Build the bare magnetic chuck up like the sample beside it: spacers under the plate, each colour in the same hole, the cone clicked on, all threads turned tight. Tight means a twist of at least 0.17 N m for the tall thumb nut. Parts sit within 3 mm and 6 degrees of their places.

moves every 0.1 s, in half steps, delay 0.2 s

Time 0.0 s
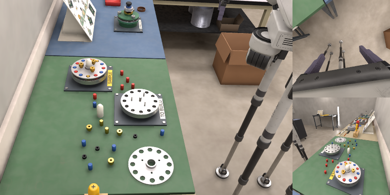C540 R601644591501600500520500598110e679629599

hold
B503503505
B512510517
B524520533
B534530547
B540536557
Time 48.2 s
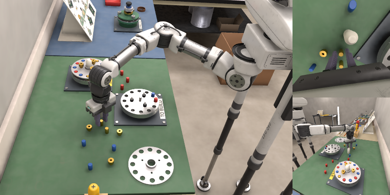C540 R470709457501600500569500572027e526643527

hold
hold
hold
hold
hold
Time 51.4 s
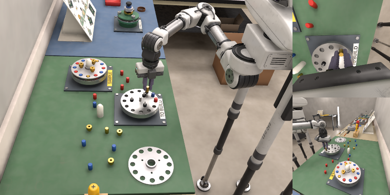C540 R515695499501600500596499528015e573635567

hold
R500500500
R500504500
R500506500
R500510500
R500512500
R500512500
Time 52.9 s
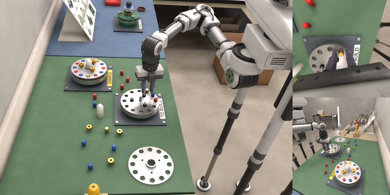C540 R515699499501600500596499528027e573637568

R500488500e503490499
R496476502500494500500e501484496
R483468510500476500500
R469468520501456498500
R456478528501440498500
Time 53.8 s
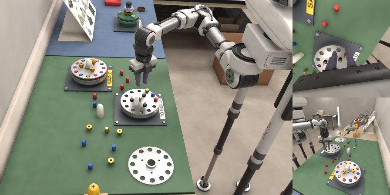C540 R507692504501600500576499564027e570639567

R449502533500426500500e477522494
R449506533502426501500e477518491
R450510531502428501500e475520490
R460524523500444500500e485520494
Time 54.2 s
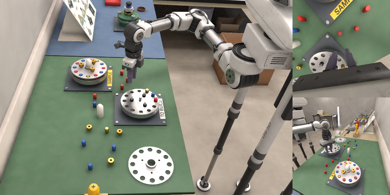C540 R496693511501600500533500594027e566643566

R473534515500462500500e486524495
R486532510502478501500e497518501
R495522504
R499514502
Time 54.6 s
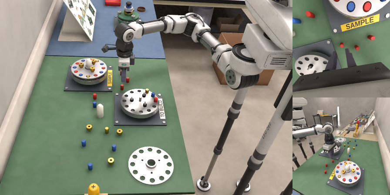C540 R488697516502600500493500600027e562648565

R500508500
R500504500
hold
hold
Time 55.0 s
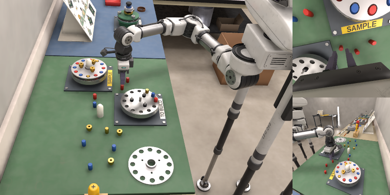C540 R487701516501600501488500599027e562650565

R500508500
R500518500
R500530500
R500536500
R500532500
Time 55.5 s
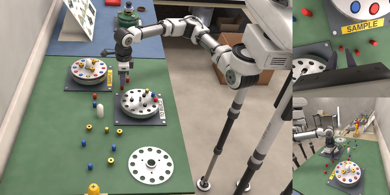C540 R487702516501600501489499599027e562651565

R500522500
hold
hold
hold
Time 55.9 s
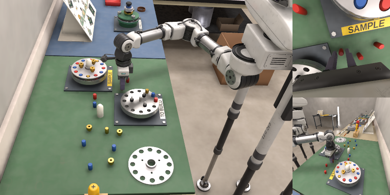C540 R487709516501600501489500599027e562654565

R500500500500500500473
hold
hold
hold
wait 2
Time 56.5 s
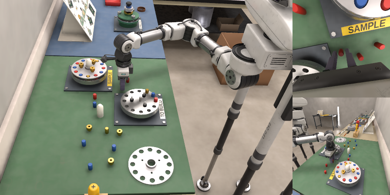C540 R487709516501600501489500599022e562655565

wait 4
R501488498
R504472498e504480501
R514450490e504472501
R527436478e511464502
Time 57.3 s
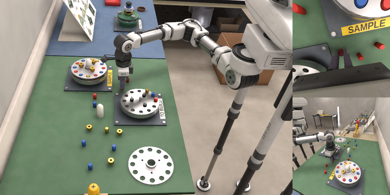C540 R487708516501600500489500599015e562654565

R548434462
R565444447
R569456445498500499500
R564472449
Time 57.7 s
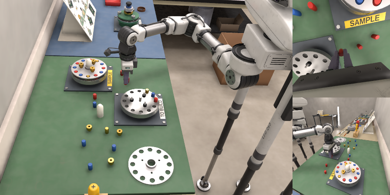C540 R493697512501600501489499599015e564647565

R546496464e508492503
R527516478e503500502
R512524489
R503522495
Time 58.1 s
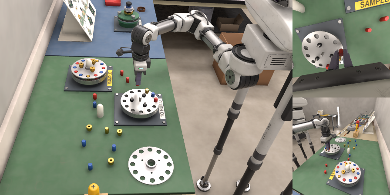C540 R505691502500600501489499599015e566644566

R501514498
R500508500
hold
R500502500
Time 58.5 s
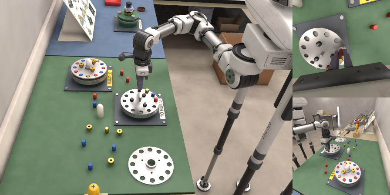C540 R507695500501600500489500599015e566646567

hold
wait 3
R500502500
R500506500
R502510501
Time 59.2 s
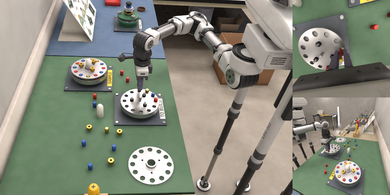C540 R507696501501600500489500599015e566646567

R502512501
R500512500
R500510500
R500508500
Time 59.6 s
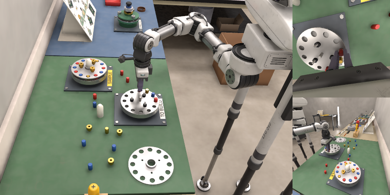C540 R507697501501600500489500599015e567647567

R500506500500500500512
hold
hold
hold
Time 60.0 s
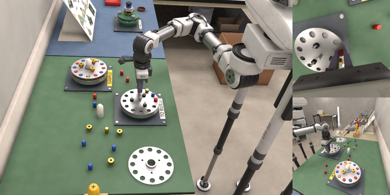C540 R507699501501600500489500599015e567648567

hold
hold
hold
hold
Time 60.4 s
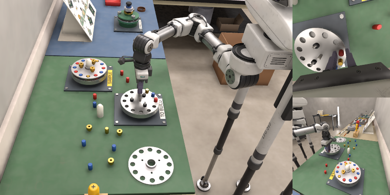C540 R507699501501600500489500599027e567648567

R500490500
R496478499
R480468494
R463468487e469480481
R438482477e448480467
R417498470e431490455
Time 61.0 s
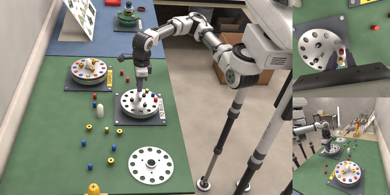C540 R505695500501600500489500599027e565647566

R406506465e424500448
R401506464e425506444
R401506464501498503500e428502439
R401508464e430500433
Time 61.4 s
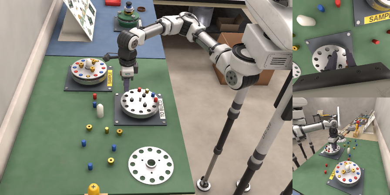C540 R490693494502600500489500599027e552644558

R404508466
R412510469
R435518478
R461526486
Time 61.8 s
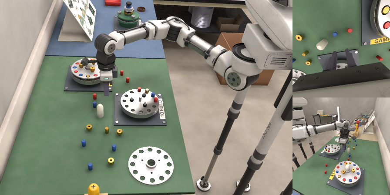C540 R469695487501600500488500599027e538645544

R480526494
R491520499
R497512501
R500506500
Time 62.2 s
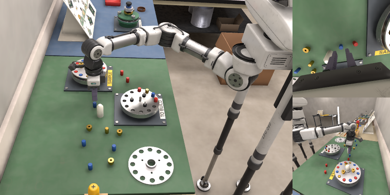C540 R460699483501600500488500599027e531648537

R500504500
hold
hold
hold
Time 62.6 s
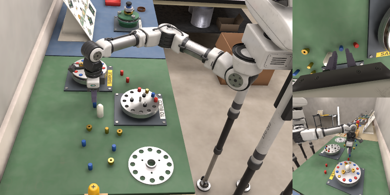C540 R459701483500600500488500599027e531649537

R502508501
R503518499e502504504
R503530499e501508503
R500534500e501514503
R500532500e501516503
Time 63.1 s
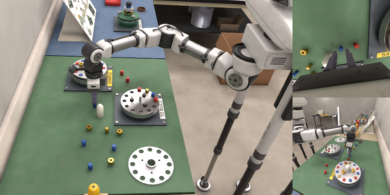C540 R459703483500600500488500599027e531650537

R500520500e498506499
R500510500e500504500
hold
hold
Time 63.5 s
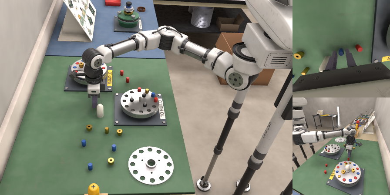C540 R460709483501600500488500599027e531652537

R500500500500500500473
hold
hold
hold
